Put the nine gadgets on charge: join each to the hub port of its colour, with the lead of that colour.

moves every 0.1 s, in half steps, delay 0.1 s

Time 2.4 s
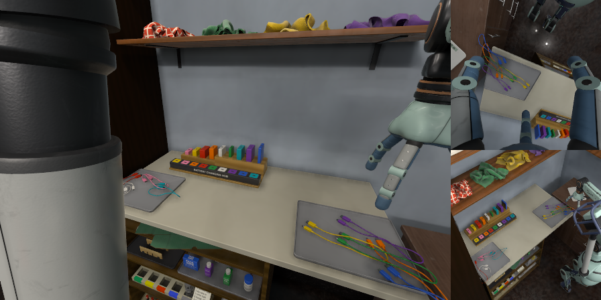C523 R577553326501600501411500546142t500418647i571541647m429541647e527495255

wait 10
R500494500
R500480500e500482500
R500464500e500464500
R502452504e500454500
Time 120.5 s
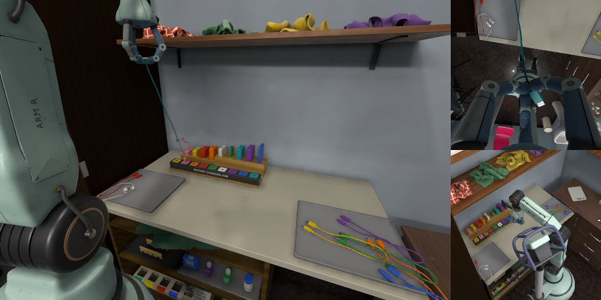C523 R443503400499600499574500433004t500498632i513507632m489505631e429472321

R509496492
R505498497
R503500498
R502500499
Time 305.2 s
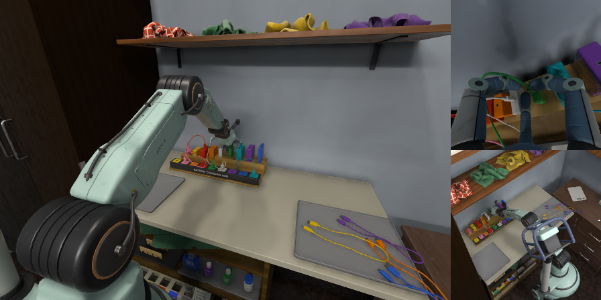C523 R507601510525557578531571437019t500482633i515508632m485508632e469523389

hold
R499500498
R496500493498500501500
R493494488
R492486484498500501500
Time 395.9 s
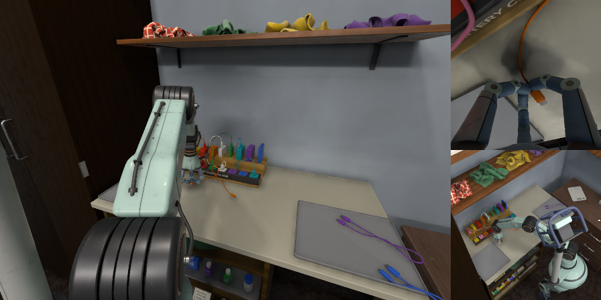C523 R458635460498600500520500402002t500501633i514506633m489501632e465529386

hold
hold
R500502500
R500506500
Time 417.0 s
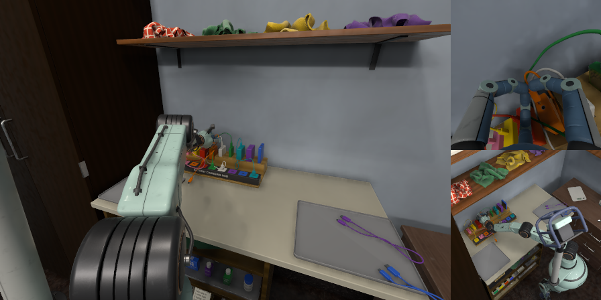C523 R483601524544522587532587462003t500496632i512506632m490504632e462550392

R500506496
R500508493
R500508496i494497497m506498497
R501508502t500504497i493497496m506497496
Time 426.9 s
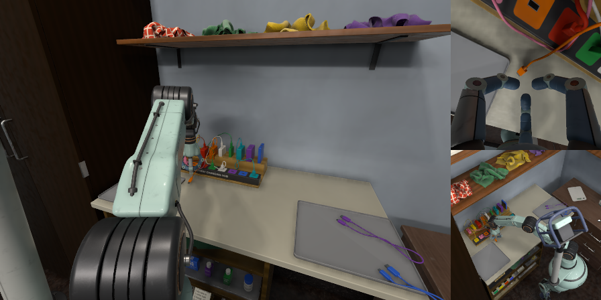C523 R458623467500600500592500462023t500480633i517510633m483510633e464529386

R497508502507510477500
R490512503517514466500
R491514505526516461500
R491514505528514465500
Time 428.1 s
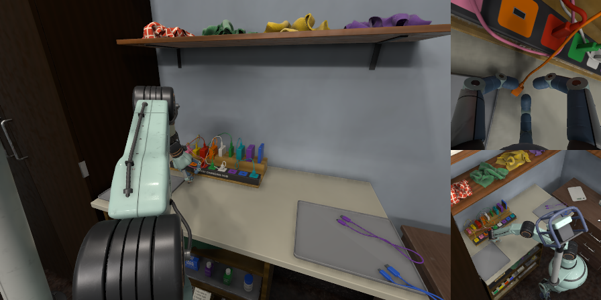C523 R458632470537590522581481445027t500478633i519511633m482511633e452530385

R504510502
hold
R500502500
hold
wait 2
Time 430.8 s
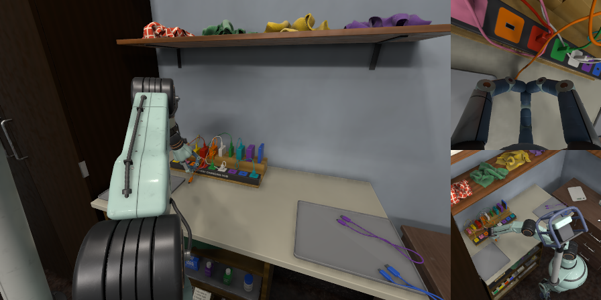C523 R459622470537590522581481445004t500490633i508505633m491505633e453524382

Rt500492499m492505500
hold
hold
R500502500
R500512500
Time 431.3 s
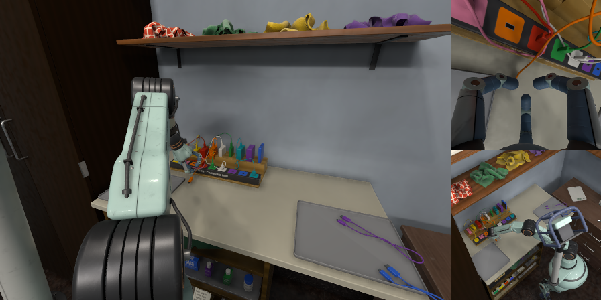C523 R459622470537590522581481445027t500479632i519511633m481511633e453524382

R500524500
R500532500
R500532500
R500532500
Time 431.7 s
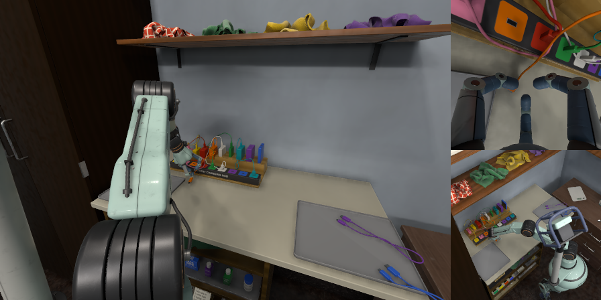C523 R459627470537590522581480445027t500479632i519511633m481511633e453527383

R500530500
R500524500
R500518500
R500510500
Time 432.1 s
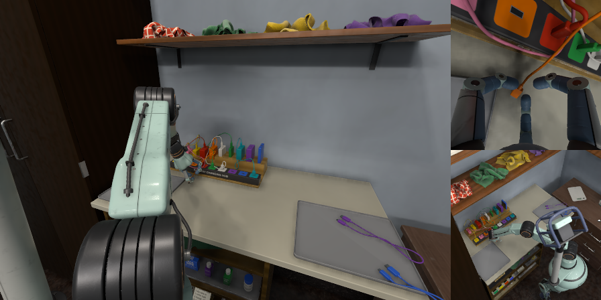C523 R459633470537590522581480445027t500479632i519511633m481511633e452530385

R500506500
hold
hold
hold
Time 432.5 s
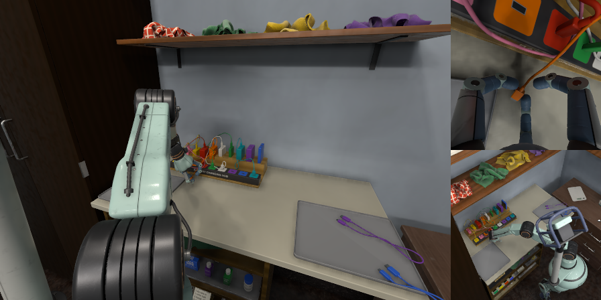C523 R459635471537590522581481445027t500479632i519511633m481511633e452531385

R499502498
hold
R499502498
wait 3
Rt500505500i496498500m504497500
hold
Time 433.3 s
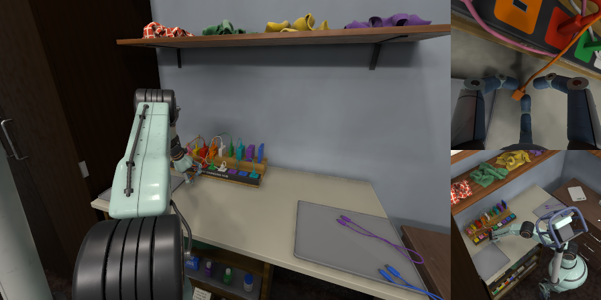C523 R459635470537590522581481445027t500479632i519511633m481511633e452531385

Rt500505500i496498500m505497500
Rt500498500i496498500m500500499
Ri496498500
Rt500498500i496497500
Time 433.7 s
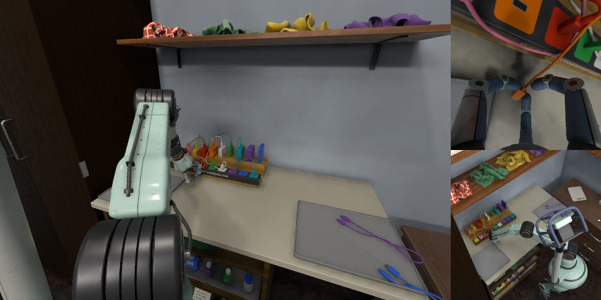C523 R459635470537590522581481445020t500482633i515508633m484510634e452531385

Ri496497500
Ri496497500
Ri495498500
Ri495498500
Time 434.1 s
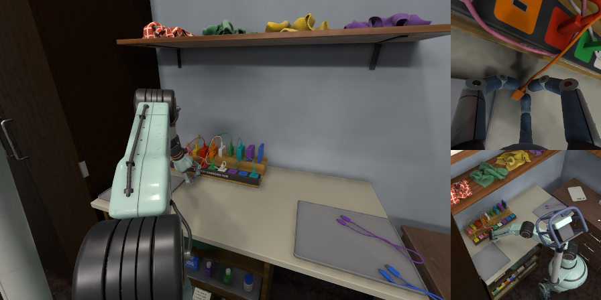C523 R459635470537590522581481445018t500480633i510505633m483510632e452531385

Ri495498500
Ri495497500
Ri495497500
Rt500501500i497498499
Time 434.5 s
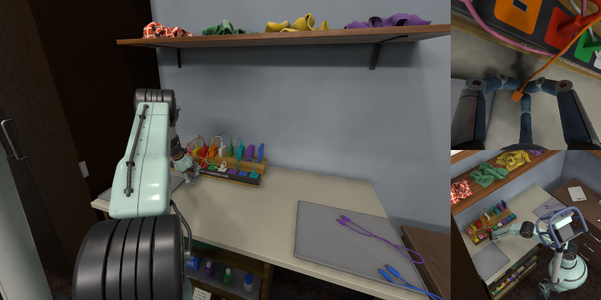C523 R459635470537590522581481445014t500480633i505503633m483510632e452531385

Rt500504498i497498496m504498498
Rt500506500i501501500m504498501
Rt500506500
Rt500499500i501500501m503498501
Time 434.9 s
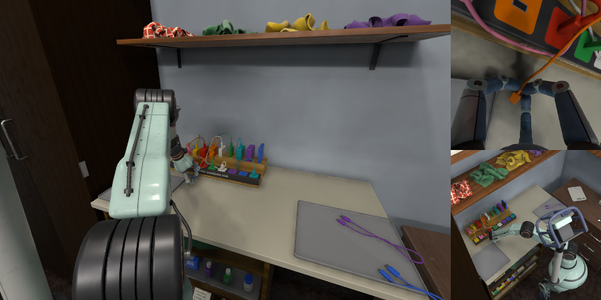C523 R459635470537590522581481445008t500483632i501501631m485509632e452531385

Rt500502499i498498499m502498499
Rt500505497i494495496m506496496
Rt500509496i491494493m508495493
Rm509495494
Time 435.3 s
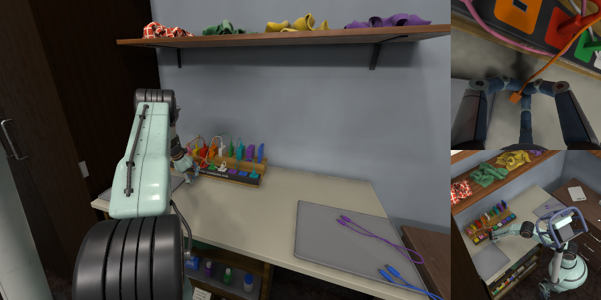C523 R459635470537590522581481445006t500484633i501502632m487508633e452531385

R500498500i492494493m508495494
R500494500t500507496
R500490500
R500486500
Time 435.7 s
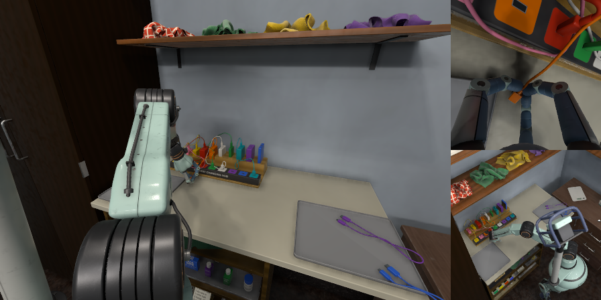C523 R459635470537590523581481445004t500486632i500502632m488507632e452531385

R500478500
R500470500
R500464500
R500462500
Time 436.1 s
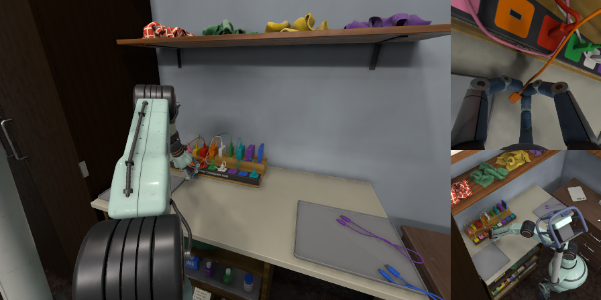C523 R459630470537590523581481445004t500486632i500502632m488507632e452528384

R500466500
R500476500
R500486500
R500494500
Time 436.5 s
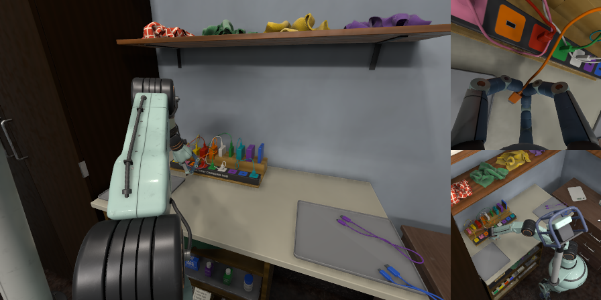C523 R459623470537590523581481445004t500486632i500502632m488507632e453524382

hold
hold
hold
R500496500499498503500
R500492500500494507500
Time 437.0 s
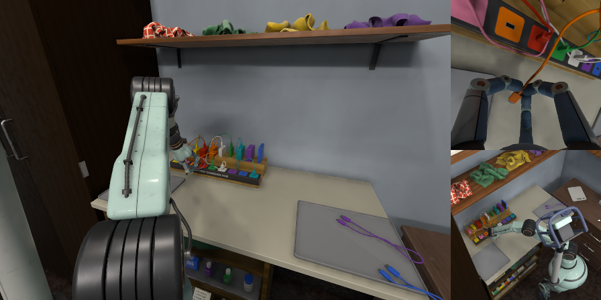C523 R459622470537590522581481445004t500486632i500502632m488507632e453524382

R499486503501490513500
R498480501504488519500
R498476501507484524500
R496470505509480527500
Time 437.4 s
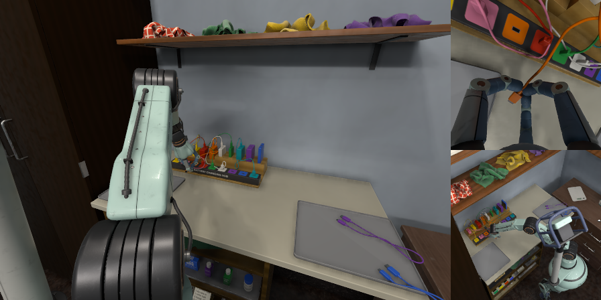C523 R458619471524593527587491452004t500486632i500502632m488507632e456519380

R494466506517478527500
R494462509523476526500
R493460516531476521500
R493462523539478514500
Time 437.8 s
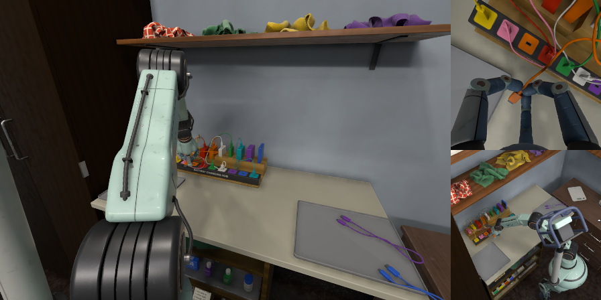C523 R456611473501591542594514468004t500486632i500502632m488507632e463509374

R494468529544484504500
R493476535545486496500
R494486532535490493500
R502492527527496491500
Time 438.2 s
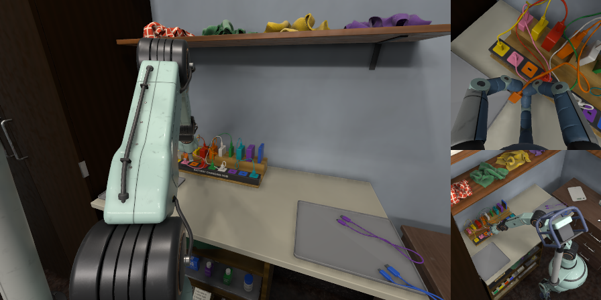C523 R455604480493573568596522486004t500486632i500502632m488507632e466504370

R504496526524500490500
R501498529527500486500
R502500541533500480500
R505504546533504478500
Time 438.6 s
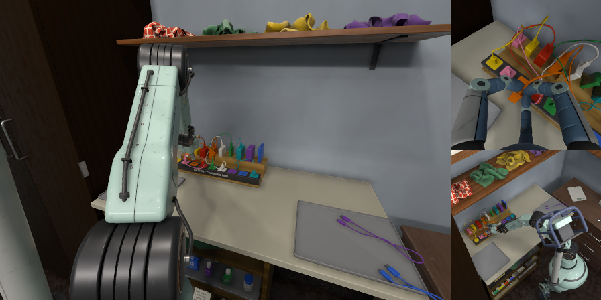C523 R456602487498558581598516491004t500486632i500502632m488507632e464507372

R509508541528506476500
R509508534523508477500
R508506525518510480500
R507506519511508484500
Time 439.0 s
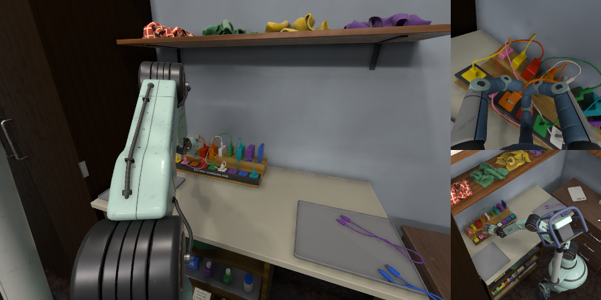C523 R458604496511541591599500488004t500486632i500502632m488507632e461515378

R504506514507506489500
R502502508505504492500
R499502503
hold
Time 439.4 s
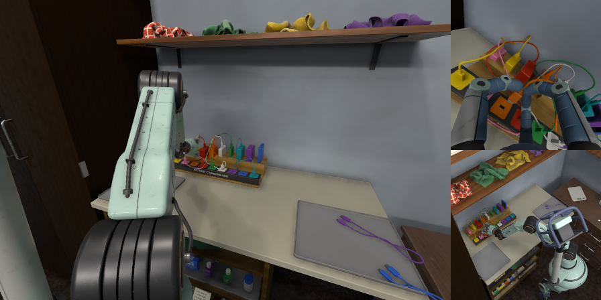C523 R459604498518535592598493484004t500486632i500502632m488507632e459520381

hold
R500506500
R501516502498502501500
R499530503
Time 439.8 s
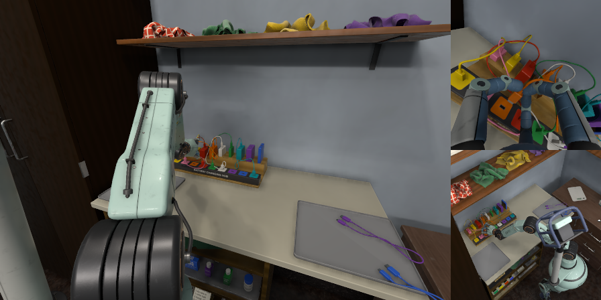C523 R459605498518535592598493483004t500486632i500502632m488507632e458521381

R498538501497502499500
R498532501495502499500
R499522503495500499500
R500512500
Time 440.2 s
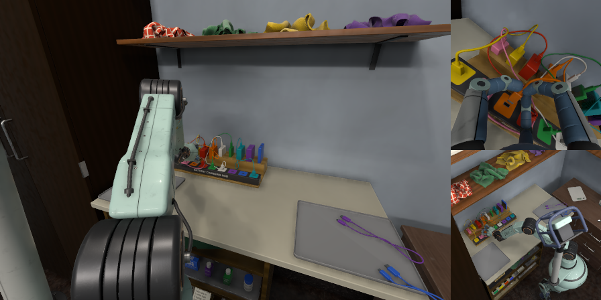C523 R459612499519538590598492482004t500486632i500502632m488507632e458525383

R502504499498500501500
hold
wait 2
R497502499
R496506498
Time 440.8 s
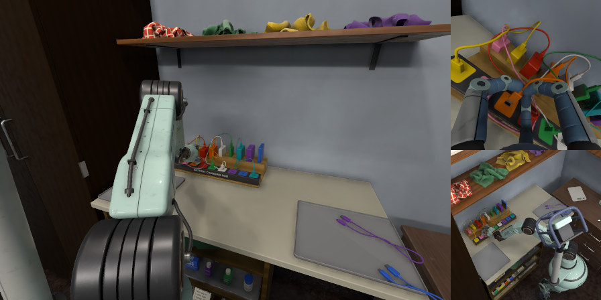C523 R459613499519539590598492482004t500486632i500502632m488507632e458526384

R495508496
R499510498
R501510502
R504510502
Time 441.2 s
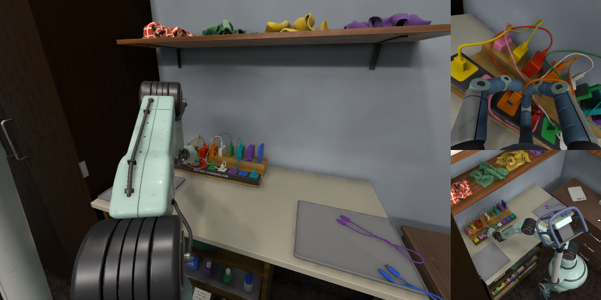C523 R458615498519539590598493482004t500486632i500502632m488507632e457527384

R504508502
R504506502
R501504502
R501504502
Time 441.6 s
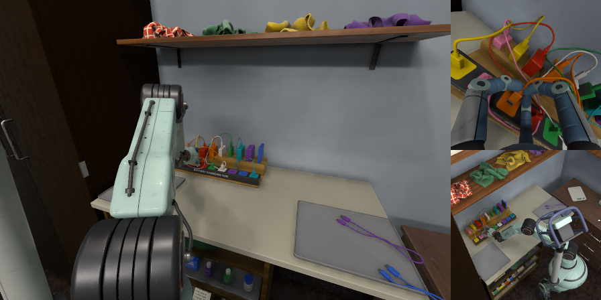C523 R459617499519539590598492482004t500486632i500502632m488507632e457528385

R501506502
R504508502
R504508502
R503508501
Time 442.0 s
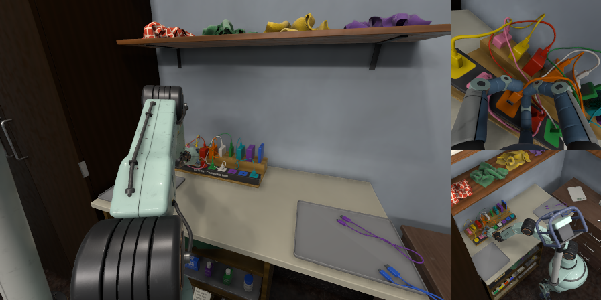C523 R459618499519539590598493482004t500486632i500502632m488507632e458529385

R501508502
R500500500
hold
hold
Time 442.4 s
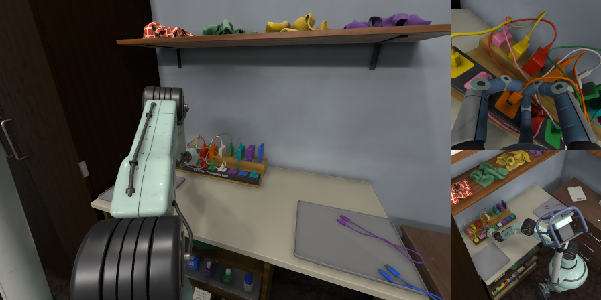C523 R459618500519539590598493482004t500486632i500502632m488507632e458530386

hold
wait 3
R499504498
R499506498
R498506497
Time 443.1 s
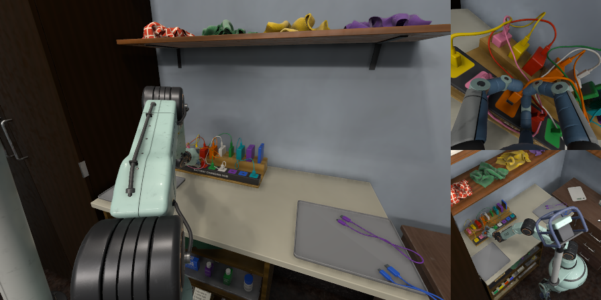C523 R459618499519539590598493482004t500486632i500502632m488507632e458530386

R498508497
hold
hold
R497512495497500499500
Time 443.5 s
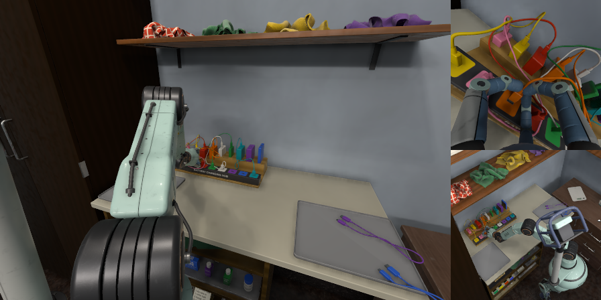C523 R459618499519539590598493482004t500486632i500502632m488507632e458530386

R495516489496500500500
R497518488489498502500
R497514490484496505500
R498510492481496507500
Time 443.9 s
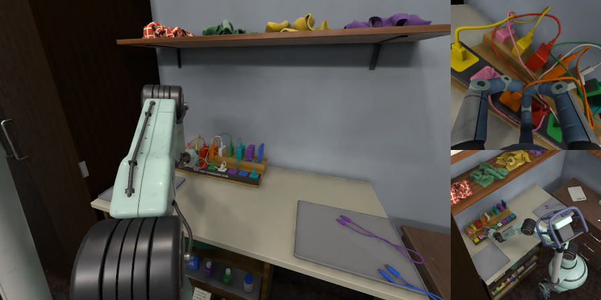C523 R459620497518543588598493483003t500486631i500502631m489508632e458529385

R499512494481496507500
R499512494482494509500
R499514494484494508500
R498514497489496505500
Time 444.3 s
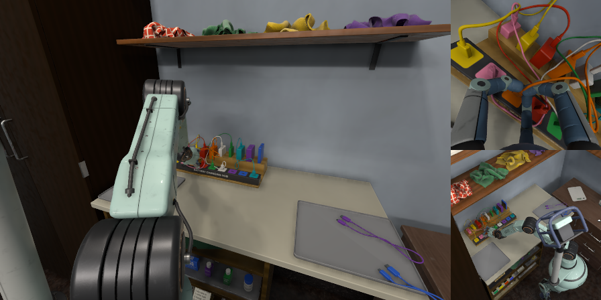C523 R458620496512555583599497487003t500487631i499502631m490508631e460525384

hold
hold
Rt500508496i491493492m508493493
R499518494t500512492i486489485m514490487
R499524494t500515491i483488482m516488485
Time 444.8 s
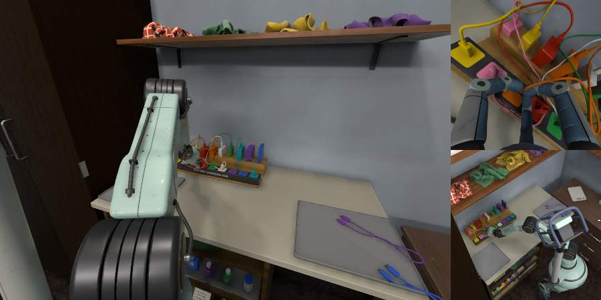C523 R458620497511557581599498488002t500487631i499502631m491508631e461525384

R497528495t500515490
R497534495
R499538494
R499502503500500500500
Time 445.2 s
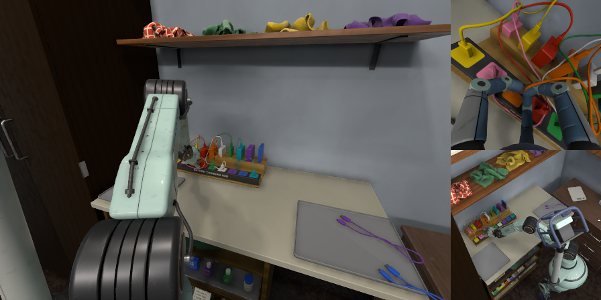C523 R458620497511556582599499488001t500487631i499501630m492508631e460525384

hold
hold
Rm515488485
hold
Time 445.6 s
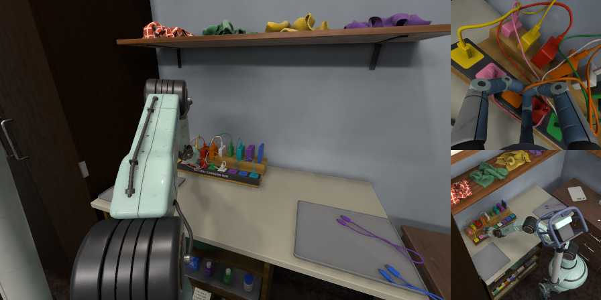C523 R458620497511556582599499488001t500487631i499501630m492507631e461525384

hold
R500500500t500515490
hold
hold
hold
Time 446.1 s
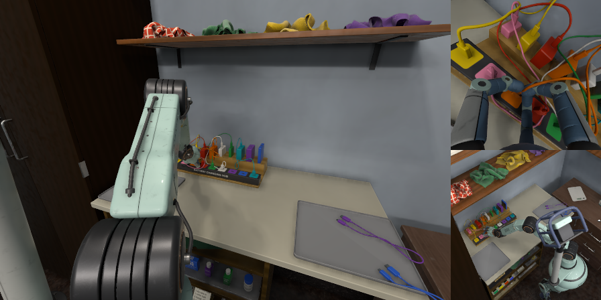C523 R459620497511557582599499488001t500488631i498500630m492507630e461525384

R500500500
hold
hold
hold
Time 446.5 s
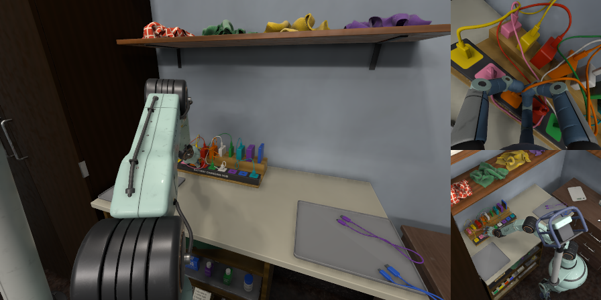C523 R459620497511557582599499488000t500488631i498500630m493507630e461525384

Rm514489486
Rt500510494i491494490m510491491
Rt500501499i506503499m500497498
Rt500495501i516509503m493501502
